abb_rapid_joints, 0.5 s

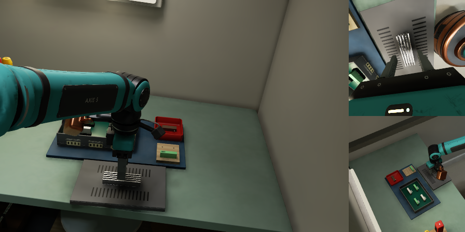R joints 39 4 105 0 71 -116, 543 -396 63, 0 0 -100, -97 24 0, 54. Camera -189 -276 653, 83 -27 -49, -24 -96 12
MoveAbsJ [39.4,4.4,105.2,0.1,70.6,-115.8], vmax, fine, tool0;
g_MoveTo 53.8;

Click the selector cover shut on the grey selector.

MoveAbsJ [39.4,5.2,107.9,0.0,66.7,-116.1], vmax, fine, tool0;
